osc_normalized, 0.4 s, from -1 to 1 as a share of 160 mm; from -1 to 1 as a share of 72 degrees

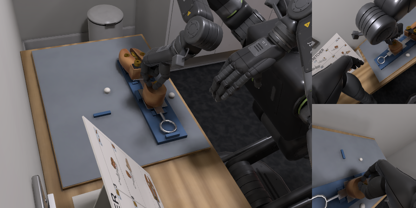R 455 -60 96, 0 1 -100, 73 -68 0, 0, tips 20 40 122, 16 59 124, 7 44 71, -10 41 62, -21 40 56. L 311 107 208, 0 0 -100, -100 0 0, 96, tips 15 12 123, 21 -106 124, 4 -106 125, -13 -107 122, -28 -104 102. Camera 715 605 718, -27 -66 -70, -95 30 9

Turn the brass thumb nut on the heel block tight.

[0.001, 0.004, -0.001, 0.001, -0.002, -0.003, 0.65, -0.004, -0.016, 0.001, 0.000, 0.006, 0.002, -0.006, -0.001, 0.009, 0.001, 0.001, 0.010, -0.003, 0.000, 0.015, -0.002, -0.002, 0.001, 0.000, 0.000, 0.000, -1.00, 0.000, 0.000, 0.000, 0.000, 0.000, 0.000, 0.000, 0.000, 0.000, 0.000, 0.000, 0.000, 0.000, 0.000, 0.000]
